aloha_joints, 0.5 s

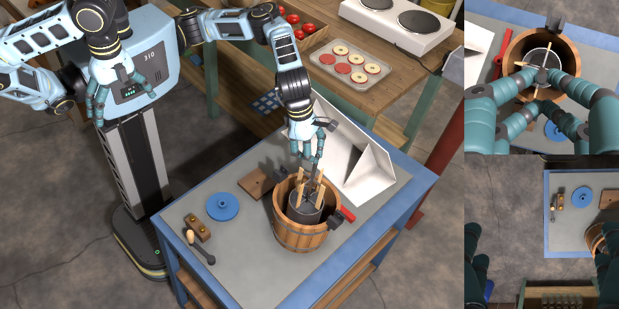R joints -23 146 65 83 -38 113 138, 372 -176 592, 0 0 -100, 0 100 0, 112, tips 19 -66 131, 19 66 131, -19 66 131, -19 -66 131. L joints 113 23 -104 63 -85 84 -37, 644 173 379, 32 9 -94, 26 -97 0, 5, tips 18 11 130, 19 -11 130, -19 -4 130, -19 6 130. Torso joints 766. Base. Camera 1019 -422 1199, -48 42 -77, 66 75 0
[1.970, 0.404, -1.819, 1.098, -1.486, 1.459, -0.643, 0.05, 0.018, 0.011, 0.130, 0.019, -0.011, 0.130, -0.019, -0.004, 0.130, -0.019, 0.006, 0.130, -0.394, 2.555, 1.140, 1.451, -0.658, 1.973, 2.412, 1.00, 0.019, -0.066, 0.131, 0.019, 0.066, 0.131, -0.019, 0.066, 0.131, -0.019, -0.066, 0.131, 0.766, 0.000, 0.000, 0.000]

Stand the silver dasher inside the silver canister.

[1.941, 0.429, -1.839, 1.158, -1.516, 1.417, -0.595, 0.00, 0.018, -0.007, 0.120, 0.019, 0.018, 0.113, -0.019, 0.023, 0.111, -0.019, -0.021, 0.112, -0.394, 2.555, 1.140, 1.451, -0.658, 1.973, 2.412, 1.00, 0.019, -0.066, 0.131, 0.019, 0.066, 0.131, -0.019, 0.066, 0.131, -0.019, -0.066, 0.131, 0.766, 0.000, 0.000, 0.000]
